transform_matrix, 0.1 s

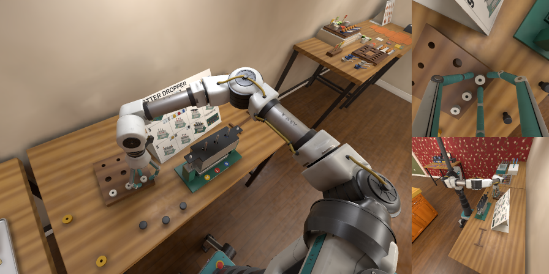R 560 33 900, 0 1 -100, -99 14 0, 38, tips 0 -26 200, 22 13 199, -22 13 199. Base. Camera 216 175 1627, 34 -53 -78, -73 -67 13
matrix: -0.144 -0.990 -0.003 0.560 -0.990 0.144 0.007 0.033 -0.006 0.004 -1.000 0.900; gripper: 0.038; thumb: 0.000 -0.026 0.200; index: 0.022 0.013 0.199; middle: -0.022 0.013 0.199
base: 0.000 0.000 0.000

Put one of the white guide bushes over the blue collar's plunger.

matrix: -0.143 -0.990 -0.002 0.559 -0.990 0.143 0.007 0.033 -0.007 0.003 -1.000 0.900; gripper: 0.037; thumb: 0.000 -0.024 0.200; index: 0.021 0.012 0.199; middle: -0.021 0.013 0.200
